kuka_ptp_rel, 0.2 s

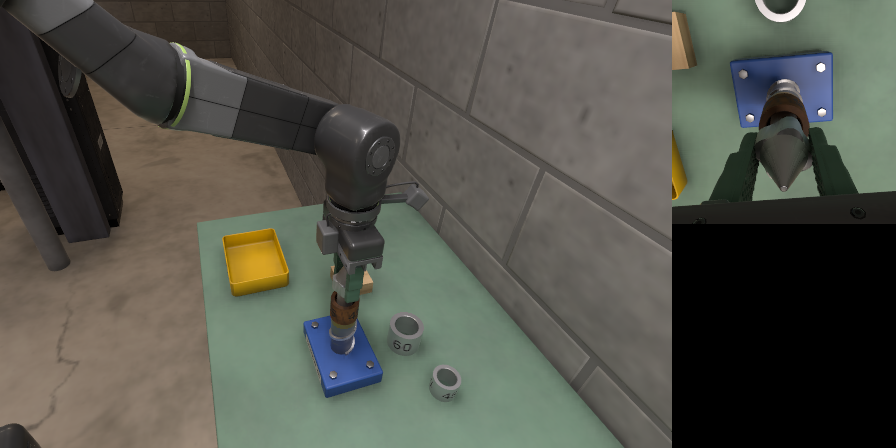R joints -11 42 72 0 66 -158, 623 45 182, 0 0 -100, -18 -98 0, 37. Torso joints 485. Camera 388 -299 600, 42 68 -60, 87 -49 5

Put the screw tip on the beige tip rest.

PTP_REL {A1 0.00, A2 -1.64, A3 -1.70, A4 0.00, A5 3.33, A6 0.00}
GRIP(0.0)
